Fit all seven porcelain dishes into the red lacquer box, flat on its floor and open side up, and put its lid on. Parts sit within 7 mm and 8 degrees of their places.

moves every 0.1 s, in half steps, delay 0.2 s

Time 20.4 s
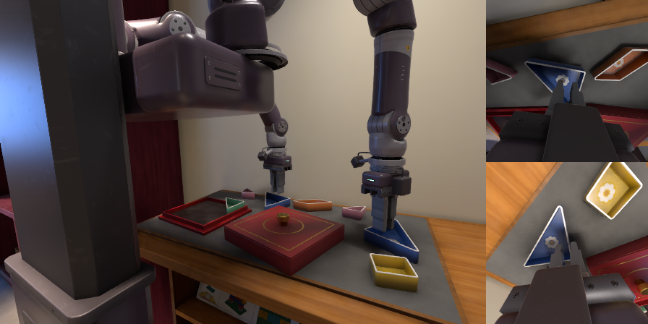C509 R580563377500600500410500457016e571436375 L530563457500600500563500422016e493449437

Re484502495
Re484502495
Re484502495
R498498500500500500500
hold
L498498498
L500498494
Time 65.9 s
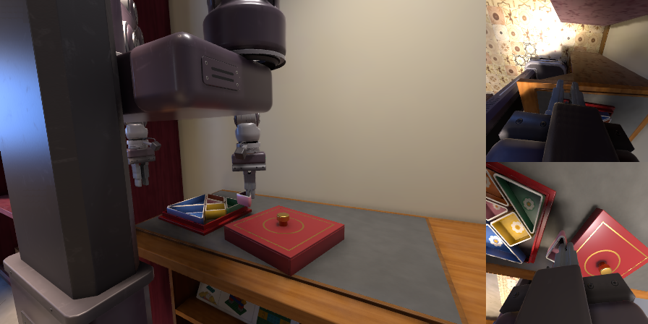C509 R503555418501600500599499486003e505427418 L409551454500600500562500579016e407424465

R412504488502554502500
R430510489500544504500
R454516492500530504500
R476518495500516502500
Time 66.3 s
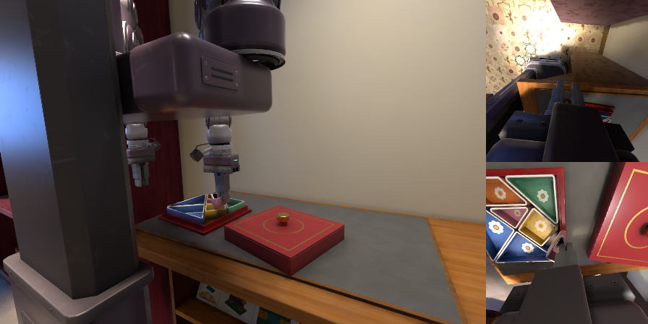C509 R484555416501600500585499448003e485428415 L409551454500600500562500579016e407424465

R490512500
R498506500500502500500
R500502498
R500502498
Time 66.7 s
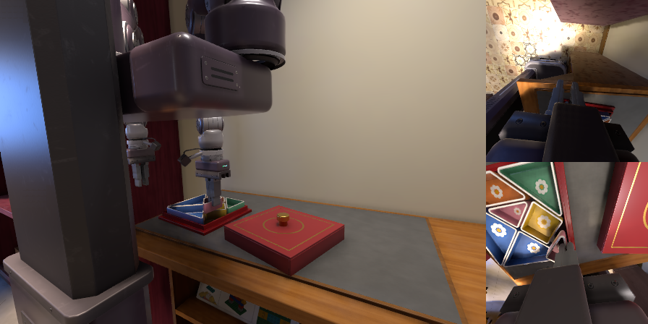C509 R479558416500600500579500439003e480431414 L409551454500600500562500579016e407424465

hold
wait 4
R502498496
hold
hold
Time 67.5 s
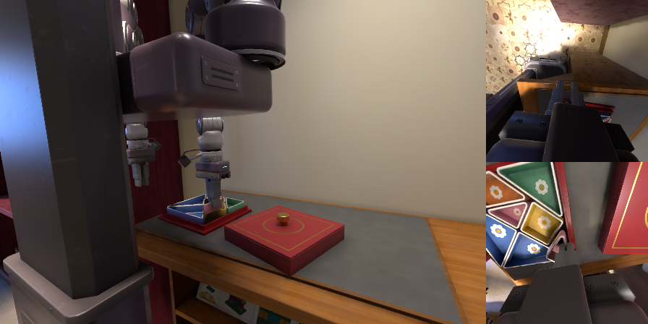C509 R479559416500600500579500438003e479432415 L409551454500600500562500579016e407424465

hold
R502502498502502500500
R502506498
R500512498
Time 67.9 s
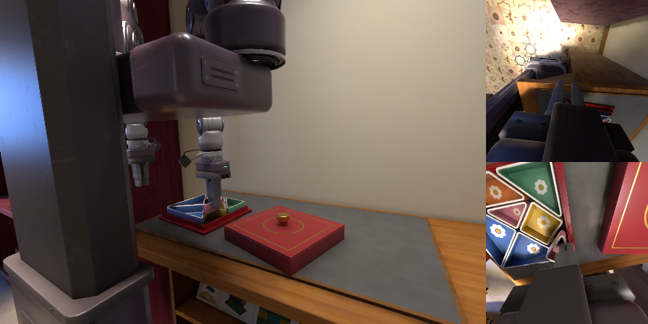C509 R479559416500600500579500438003e479432415 L409551454500600500562500579016e407424465

R500520498
R500524498
R500524498
R500520498
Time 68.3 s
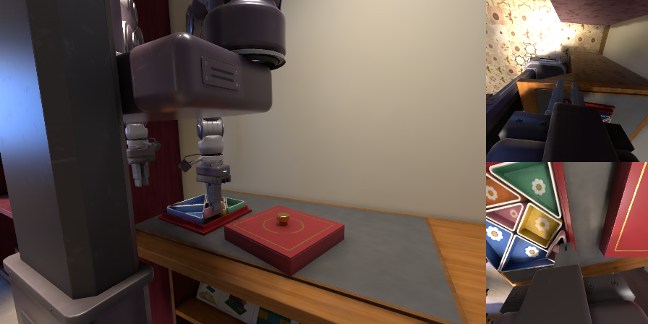C509 R479563416500600500578500438003e479435415 L409551454500600500562500579016e407424465

R502518498
R502514498
R500508498
hold
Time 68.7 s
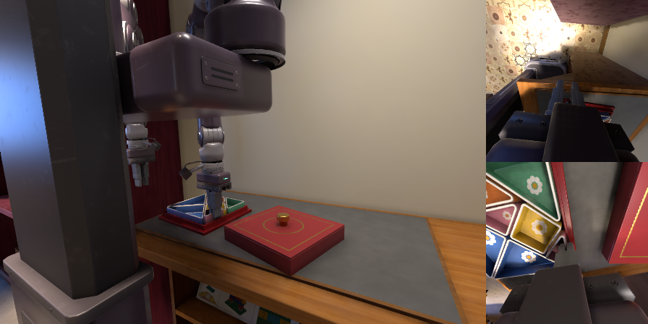C509 R480568416500600500578500438003e479440416 L409551454500600500562500579016e407424465

hold
hold
R500500498500500500513
hold
hold
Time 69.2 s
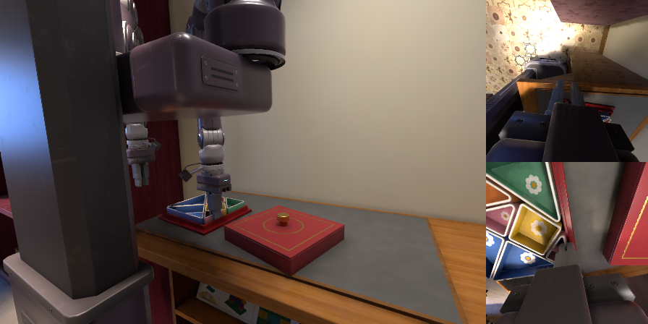C509 R479568416500600500578500438003e479441416 L409551454500600500562500579016e407424465

hold
R502490498
R502476498
R506460494
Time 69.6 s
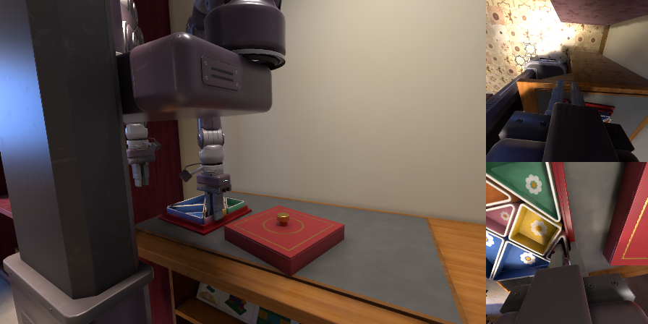C509 R479568416500600500578500438016e479441416 L409551454500600500562500579016e407424465

R512446491500496500500
R531444481500488500500
R557450470500478500500
R582460457500470500536
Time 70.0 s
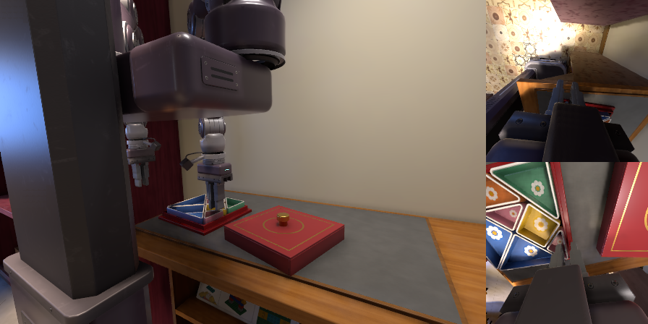C509 R481559415500600501580500440016e480434415 L409551454500600500562500579016e407425465

R600474448500464498500
R610486443500460498500
R615494439500458498500
R606500442500460498500
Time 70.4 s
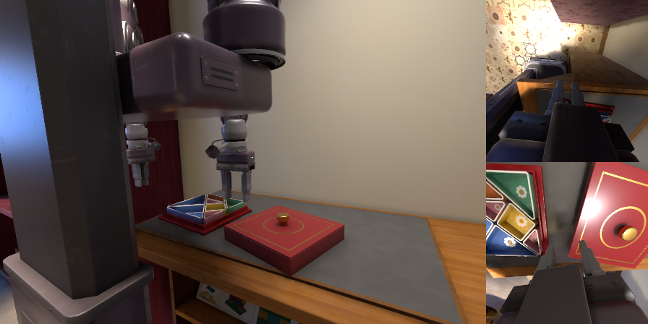C509 R499552406500600501591501459052e495425414 L409551454500600500562500579016e407425465

R594502448498464496500
R576506459498472496500
R551510470500482496500
R527512481500490498500
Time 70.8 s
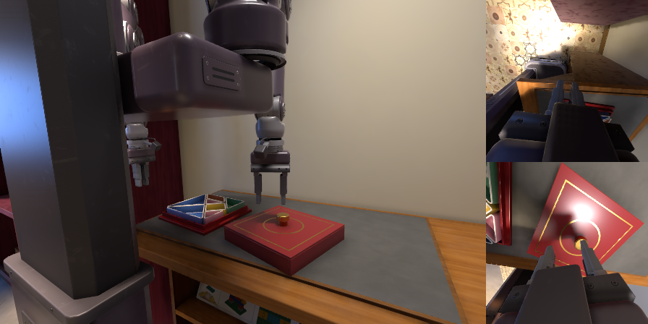C509 R520552395499600500599501486052e523426411 L409551454500600500562500579016e407425465

R510506492
R502502498500498498500
R500502498
hold
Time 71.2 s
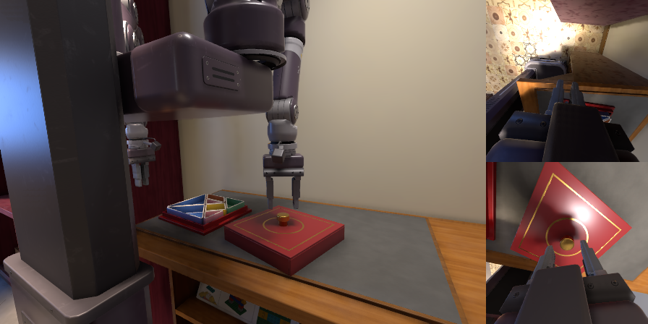C509 R525554392500600500600500492052e533429407 L409551454500600500562500579016e407425465

hold
hold
R500510496
R500522496
R500530498
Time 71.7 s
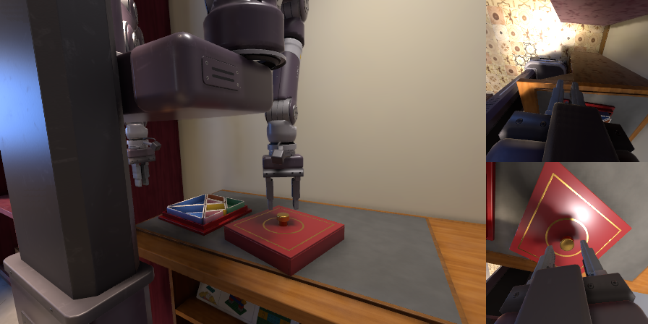C509 R525554392501600500600500493052e533429408 L409551454500600500562500579016e407425465

R500534498
R500530498
R500524496
R500516498
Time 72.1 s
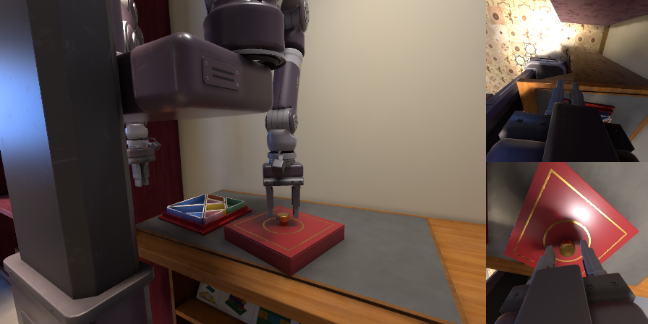C509 R525560392501600500600500493052e533436409 L409551454500600500562500579016e407425465

R500508498
R500502498
hold
hold
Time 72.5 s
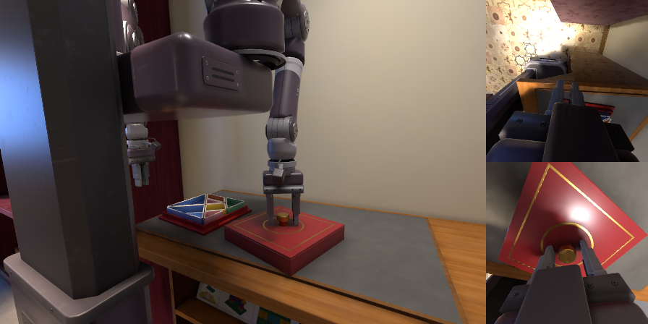C509 R525564392501600500600499493052e534440409 L409551454500600500562500579016e407425465

R500500498500500500460
R500500498500500500460
R500500498500500500460
hold
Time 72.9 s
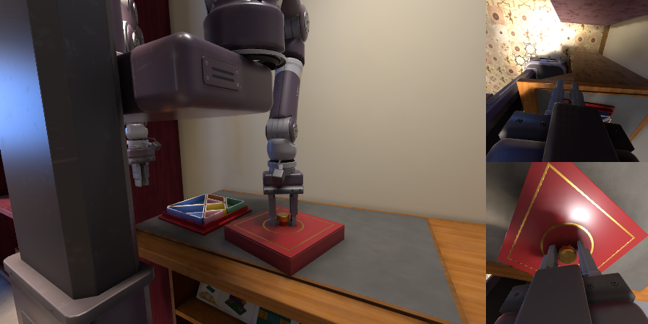C509 R525565392501600500600499493031e533440409 L409551454500600500562500579016e407425465

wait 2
R500484498
R500468498
R494452502500498500500
R484440509
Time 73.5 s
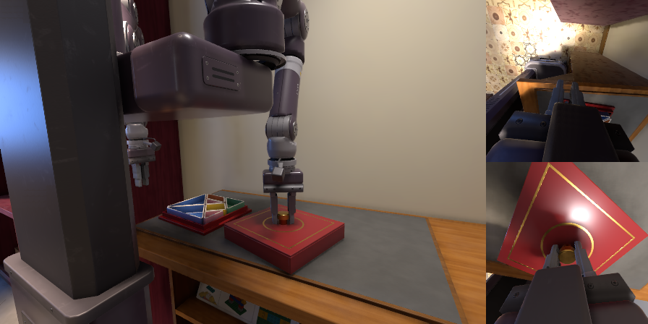C509 R525563392501600500600499493031e533439409 L409551454500600500562500579016e407425465

R463440526500496500500
R444450546500494500500
R425466561500494502500
R413478570500492502500
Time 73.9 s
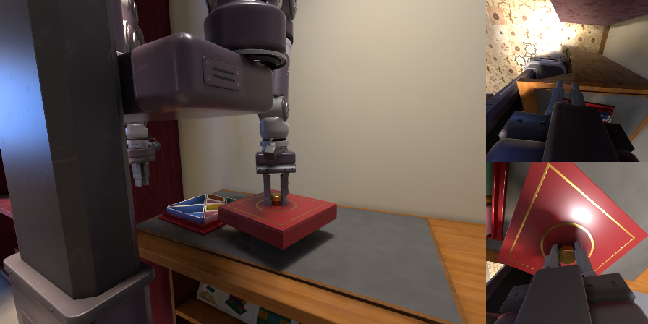C509 R520551396501600500600499495031e526427410 L409551454500600500562500579016e407425465

R409490572500490502500
R409496574502490502500
R409498574502492502500
R409498574502492502500
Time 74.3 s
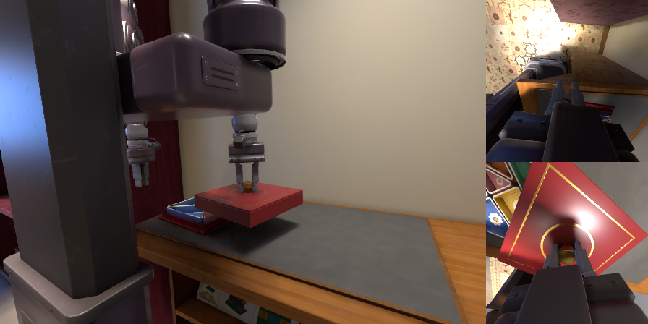C509 R502547411501600499600499500031e503420413 L409551454500600500562500579016e407425465

R409498574502490502500
R411498574502490500500
R417500569502492500500
R428506557502494502500
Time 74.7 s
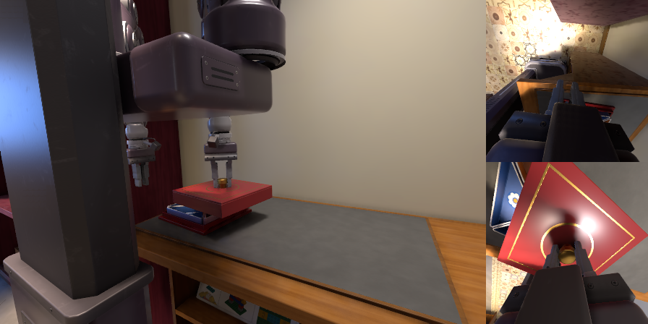C509 R483547428500600500600500507031e487421415 L409551454500600500562500579016e407424465

R448514540502496502500
R469522525502496502500
R486518511
R496508504
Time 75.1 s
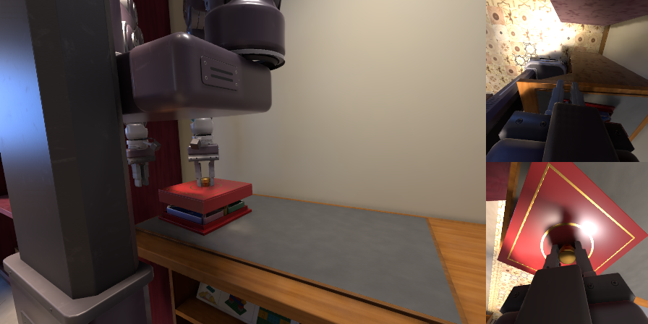C509 R469550439500600500599500511031e478426416 L409551454500600500562500579016e407424465

R500502500
R502502498
hold
hold
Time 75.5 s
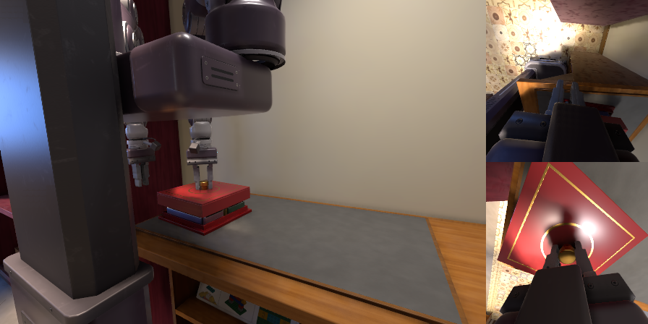C509 R468552440500600500599500512031e477429417 L409551454500600500562500579016e407424465

hold
R500500500
R500504500498500498500
R500512500
R500520498
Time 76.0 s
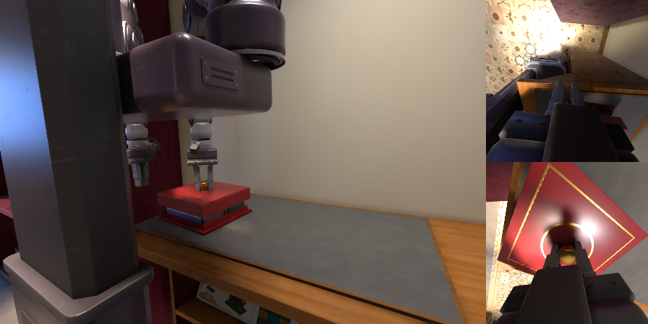C509 R468553440500600500599500512031e477430417 L409551454500600500562500579016e407424465

R500524496
R500526494
R500524498
R500520498
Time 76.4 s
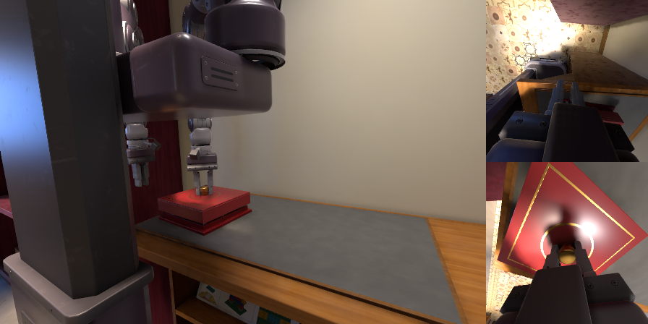C509 R468558440501600499599499512031e476434418 L409551454500600500562500579016e407424465

R502514498
R500506498
R500502498
hold
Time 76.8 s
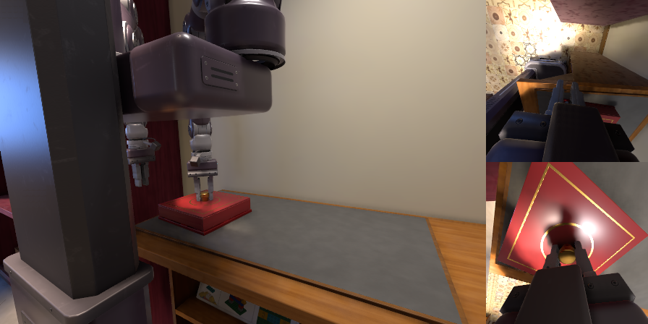C509 R468562440501600499599500512031e476439419 L409551454500600500562500579016e407424465

hold
R500498498
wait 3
R500498498500500500521
R502500496
hold
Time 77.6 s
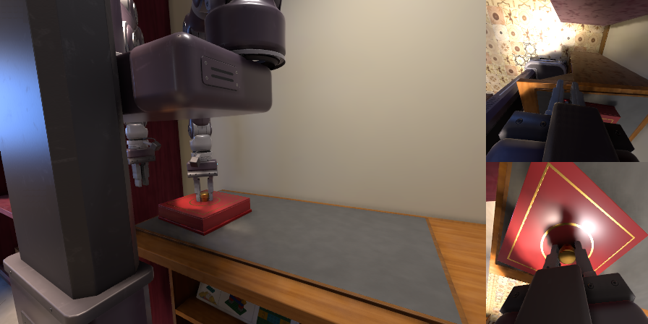C509 R468562440501600499599499512031e476439419 L409551454500600500562500579016e407424465

hold
R500494498
R500480498
R500464496
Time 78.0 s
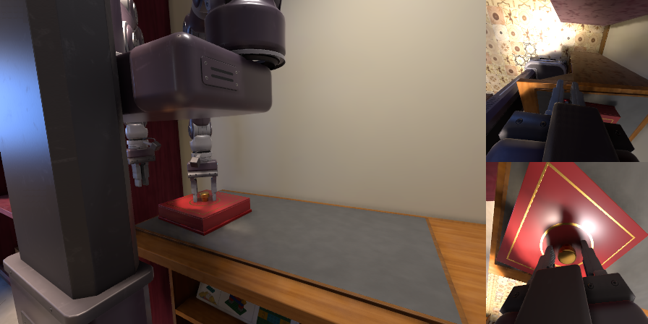C509 R468562440501600499599499512052e476439419 L409551454500600500562500579016e407424465

R500448498
R504434496
R510424496
R522424493
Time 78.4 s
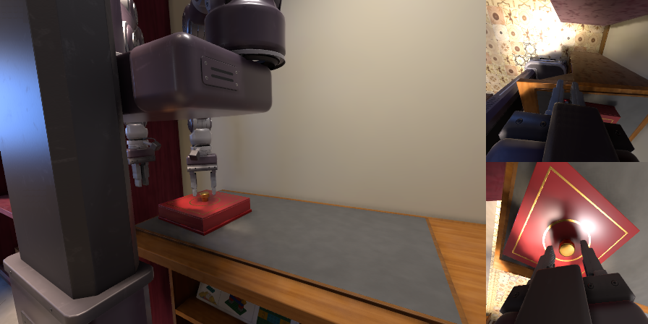C509 R468556440501600499599500512052e476433418 L409551454500600500562500579016e407424465

R541438488
R557456482500500500500
R565474481
R561486481
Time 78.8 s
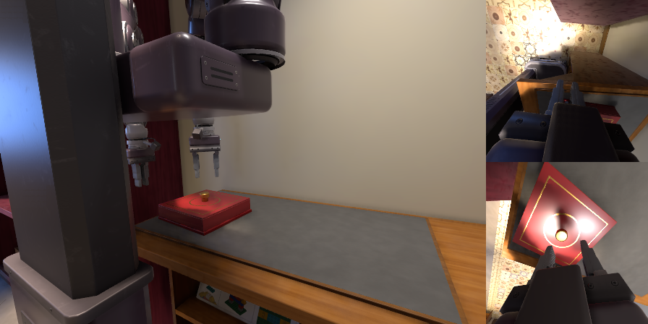C509 R473541439500600500599500512052e481419414 L409551454500600500562500579016e407424465

R543496486
R524500489
R510500494
hold
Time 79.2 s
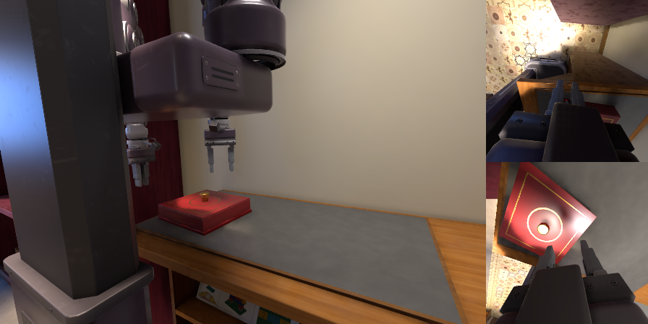C509 R484537436500600500599500512052e489414413 L409551454500600500562500579016e407424465

hold
hold
hold
hold
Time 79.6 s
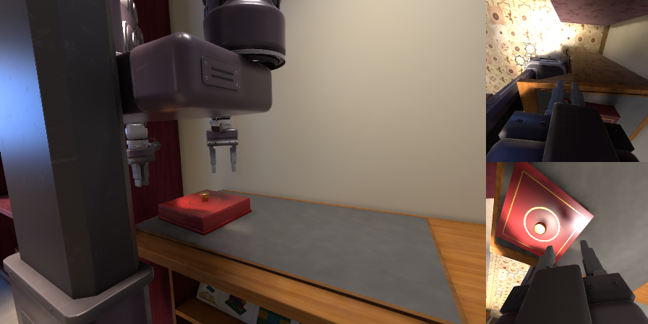C509 R486537435500600500599500512052e490414413 L409551454500600500562500579016e407424465

hold
hold
hold
hold
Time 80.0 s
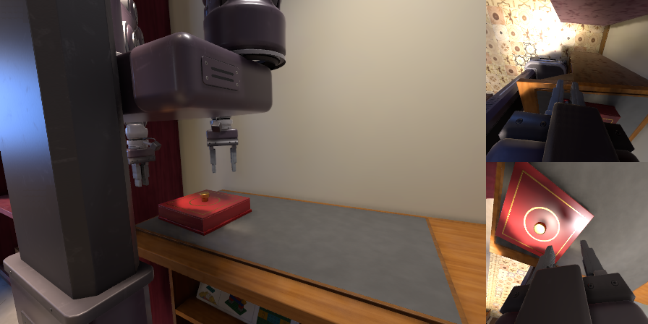C509 R486538435500600500599500512052e490414413 L409551454500600500562500579016e407424465

hold
hold
hold
hold
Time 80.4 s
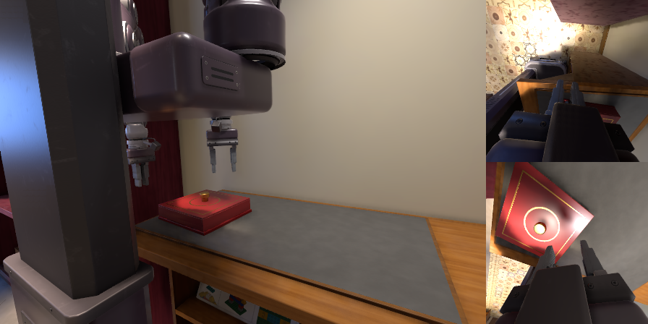C509 R486537435500600500599500512052e490414413 L409551454500600500562500579016e407424465

done
